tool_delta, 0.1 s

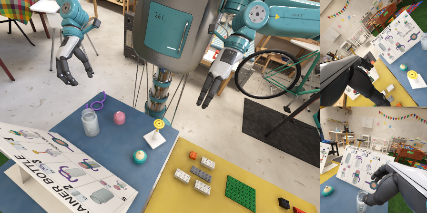R -213 354 438, 45 84 -30, -47 -6 -88, 50, tips 15 14 124, 21 79 125, 4 80 125. L 198 273 358, 0 100 0, 43 0 90, 96, tips 15 12 123, 21 -106 124, 4 -106 125. Base. Camera 613, 13 71 70, 98 -19 0

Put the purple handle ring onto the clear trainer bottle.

R471511520495529500495t500503500i500497500m500497500 L500500500 B500500500
